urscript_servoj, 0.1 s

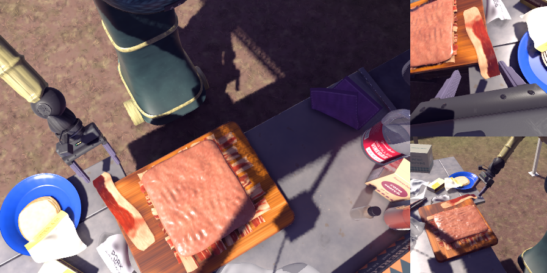R joints 91 76 48 112 -155 8 -107, 461 -343 65, 69 7 -73, 7 -100 -3, 83. Torso joints 739. Camera 757 -184 939, -26 15 -95, 49 87 0
servoj([1.5899, 1.3198, 0.8465, 1.9556, -2.7012, 0.1368, -1.8591])
rq_move(63)
set_torso([0.739])

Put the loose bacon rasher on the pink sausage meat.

servoj([1.5576, 1.3662, 0.8043, 1.8560, -2.5694, 0.0802, -2.0387])
set_torso([0.741])
